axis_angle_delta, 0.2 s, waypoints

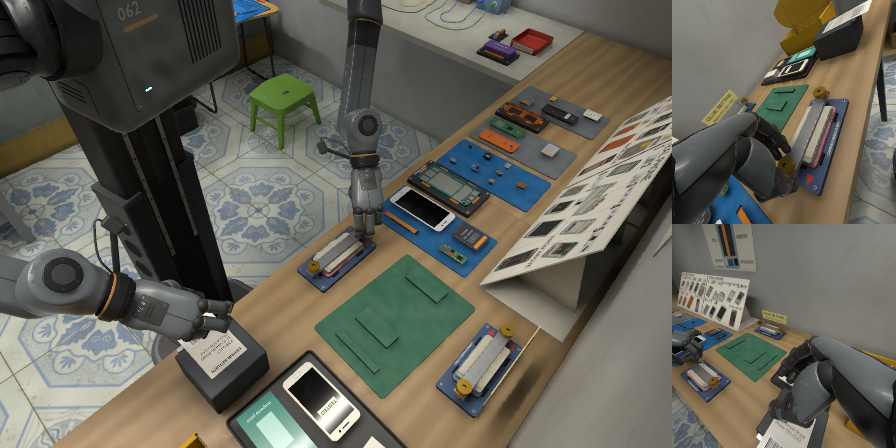R 322 -215 202, -4 58 -82, 100 7 0, 34, tips 17 21 123, 26 72 124, 6 72 125, -13 40 67. L 375 176 56, 2 -2 -100, -67 74 -3, 31, tips 17 -23 123, 26 -70 125, 6 -70 124, -13 -40 67. Base. Camera 682 -429 819, -35 57 -75, 84 54 2

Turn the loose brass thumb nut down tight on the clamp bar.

right position: 0.0 0.0 0.0; gripper: 3.5; thumb: -0.1 0.0 0.0; index: 0.0 0.0 0.0; middle: 0.0 0.0 0.0; ring: 0.0 0.0 0.0
left position: 0.2 0.1 0.0; gripper: 1.8; thumb: 0.0 -0.6 0.0; index: 0.0 0.5 0.0; middle: 0.0 0.5 0.0; ring: 0.0 0.0 -0.1
base: 0.0 0.0 0.0
